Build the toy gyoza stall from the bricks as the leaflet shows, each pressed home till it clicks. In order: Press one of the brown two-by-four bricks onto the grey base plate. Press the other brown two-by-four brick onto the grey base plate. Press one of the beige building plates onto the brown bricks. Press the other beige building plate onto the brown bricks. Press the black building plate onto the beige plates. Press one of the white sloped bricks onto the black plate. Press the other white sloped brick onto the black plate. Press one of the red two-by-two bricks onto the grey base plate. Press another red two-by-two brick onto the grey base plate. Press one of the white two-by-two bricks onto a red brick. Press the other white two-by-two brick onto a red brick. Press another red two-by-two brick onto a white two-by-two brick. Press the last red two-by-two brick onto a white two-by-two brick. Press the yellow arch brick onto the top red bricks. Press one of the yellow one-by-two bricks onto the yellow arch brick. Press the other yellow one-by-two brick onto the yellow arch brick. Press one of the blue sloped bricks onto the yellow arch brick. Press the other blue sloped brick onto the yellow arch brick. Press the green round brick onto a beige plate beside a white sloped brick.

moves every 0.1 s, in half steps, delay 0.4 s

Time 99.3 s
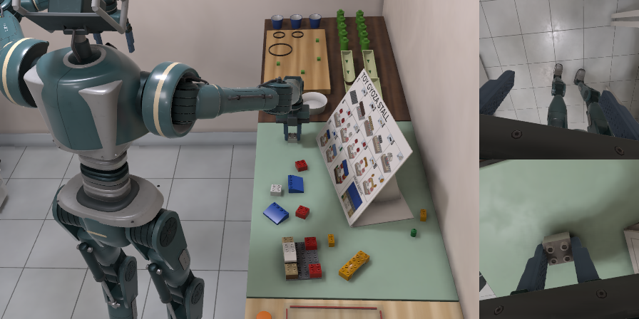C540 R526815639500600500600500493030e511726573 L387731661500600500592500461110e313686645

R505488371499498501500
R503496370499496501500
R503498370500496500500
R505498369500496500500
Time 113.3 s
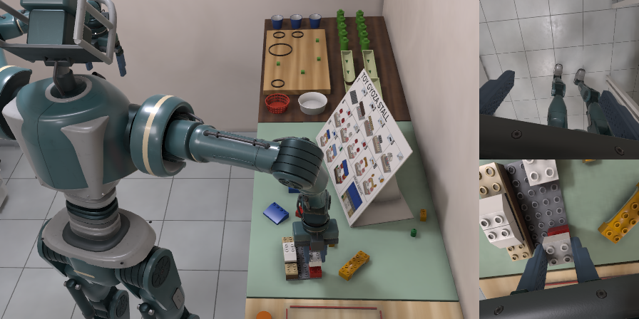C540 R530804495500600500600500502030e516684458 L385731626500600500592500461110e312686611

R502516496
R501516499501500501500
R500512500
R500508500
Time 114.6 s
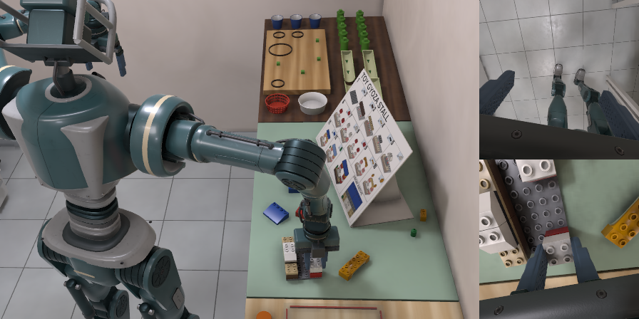C540 R530809494499600501600501502030e518687460 L385731626500600500592500461110e312686611

R500514500
R500504500
R500500500
R500498500
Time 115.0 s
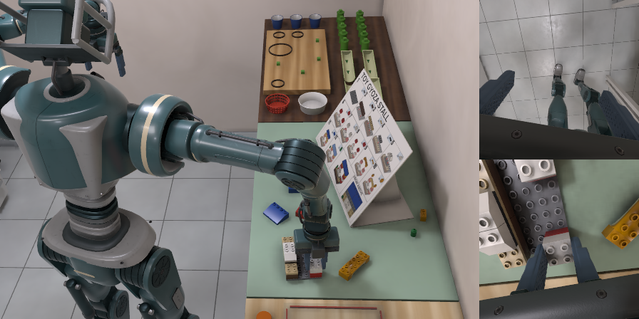C540 R530809494499600501600501502030e518688461 L385731626501600500592499461110e312686611

R499496501
hold
hold
R500500500
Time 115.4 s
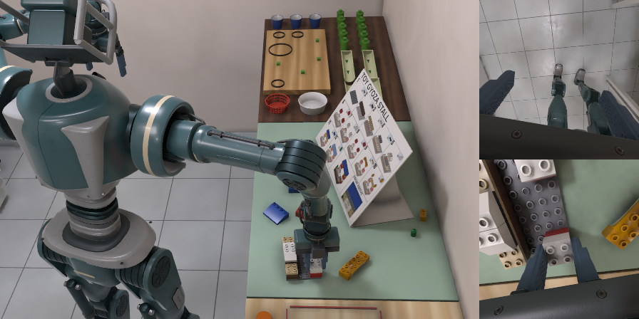C540 R530809494499600501600501503030e518687460 L385731626500600500592500461110e312686611

R500500500500500500517
hold
hold
R500502500
R500496500
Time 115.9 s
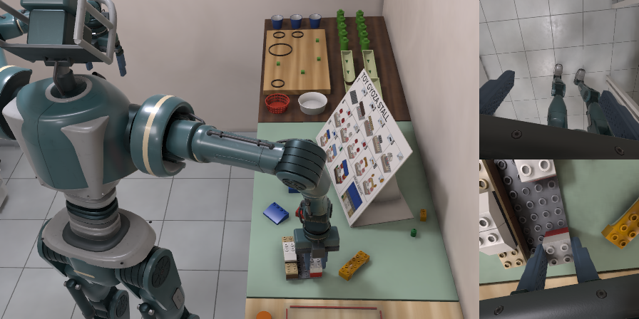C540 R530809494499600501600501503030e518687460 L385731626500600500592500461110e312686611

R500468503500502500500
R498438513500506500500
R494436549500516500500
R493452589500526500500
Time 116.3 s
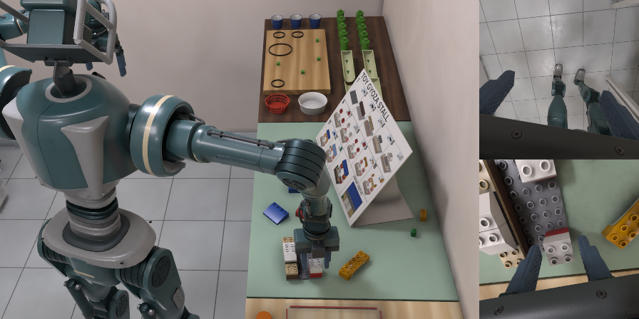C540 R530809494499600501600501503047e518687460 L385731626500600500592500461110e312686611

R491482613500534500500
R491508621500540500500
R491522624500542500500
R493524620500540500500
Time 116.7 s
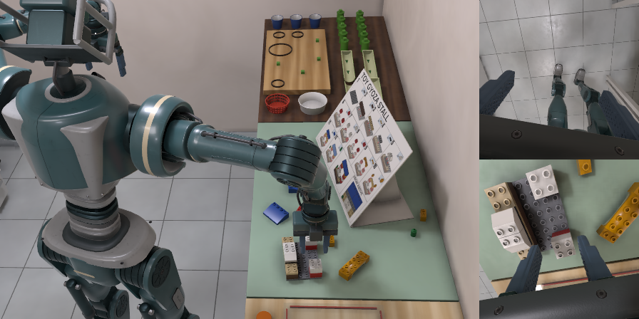C540 R529797502500600501600500494047e515682457 L385731626500600500592500461110e312686611

R491522610500534500500
R493518595499526499500
R495514573499516499500
R496510554501510499500
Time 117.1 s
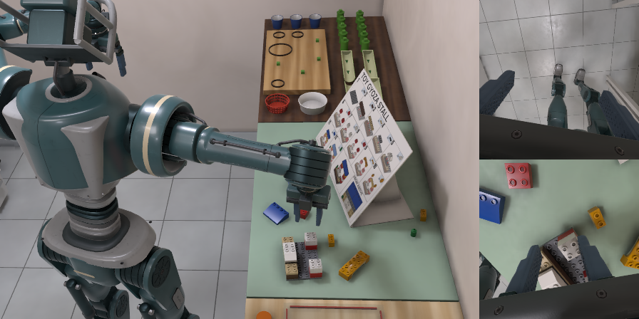C540 R528799528499600500594501465047e522694467 L385731626500600500592500461110e312686611

R498506527
hold
R500500500
hold
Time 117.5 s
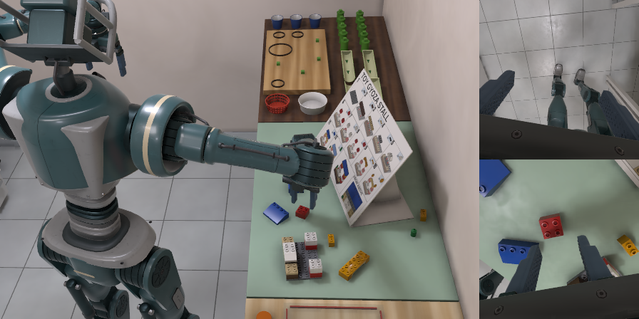C540 R526803547500600499586500450047e526708482 L385731627500600500592500461110e312686611

R500504500
R499524501e501506513
R497546503499498501500e501516524
R500552503
R500546500
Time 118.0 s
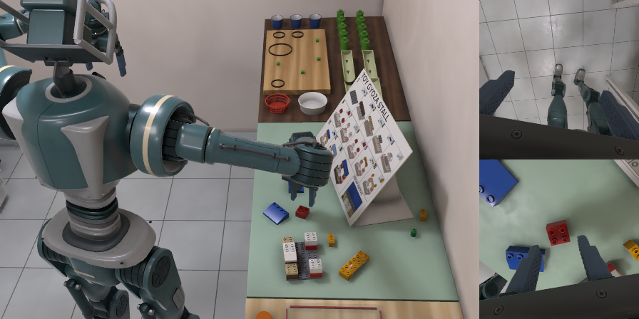C540 R526803549500600500586500449047e526710484 L385731626500600500592500461110e312686611

R500530497
R500516500
hold
R500502500
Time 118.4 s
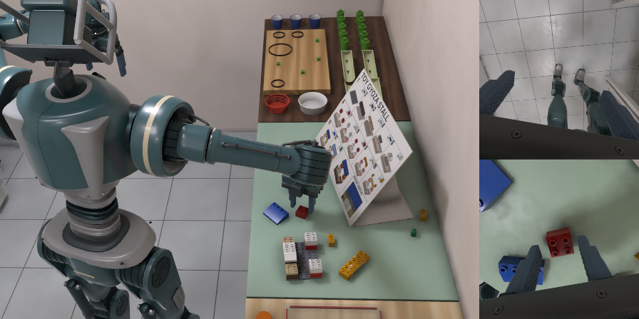C540 R526812550500600499586500449047e526713488 L385731627500600500592500461110e312686611

hold
hold
R500500500500500500460
R499500501500500500460
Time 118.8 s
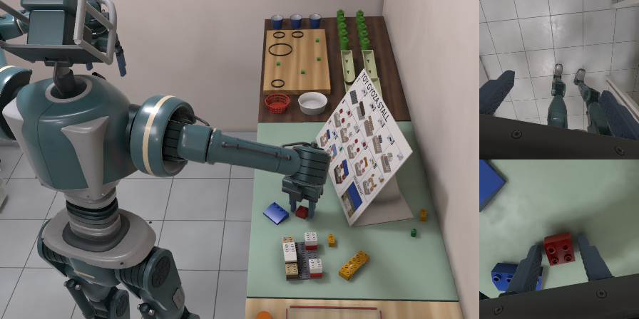C540 R526816550500600499586500449047e525715490 L385731626500600500592500461110e312686611

R499500501500500500460
R500500500500500500462
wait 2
R500494500
R500466492500494500500
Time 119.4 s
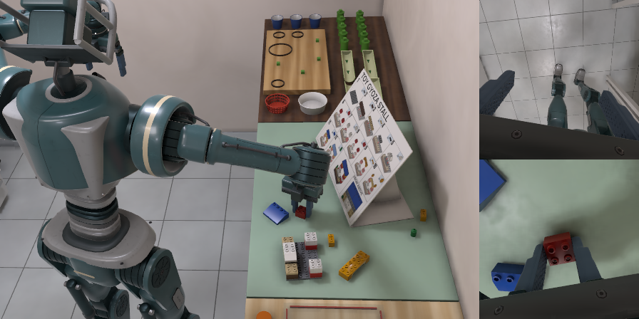C540 R526816550500600499586500449031e525715490 L385731626500600500592500461110e312686611

R502438479500486500500
R506434442500466500500
R509446408500446500500
R510466394500442500500
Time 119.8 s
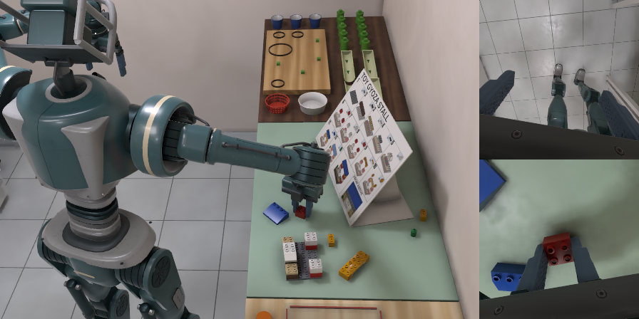C540 R526815550500600499586500449030e526715490 L385731626500600500592500461110e312686611

R510482397499446501500
R509492417499462501500
R507496441499478501500
R504498469500490500500
